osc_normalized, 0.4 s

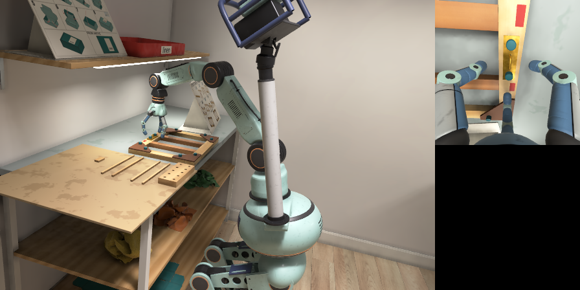R 542 -201 41, 0 0 -100, 90 -44 0, 81, tips 0 -49 147, 43 25 147, -41 23 147. Base. Camera -142 1296 534, 23 -92 -31, -95 -27 12

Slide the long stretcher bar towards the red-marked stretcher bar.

[-0.006, 0.001, 0.044, 0.000, 0.000, 0.000, -0.19, 0.000, 0.000, 0.000, 0.000, 0.000, 0.000, 0.000, 0.000, 0.000, 0.000, 0.000, 0.000]
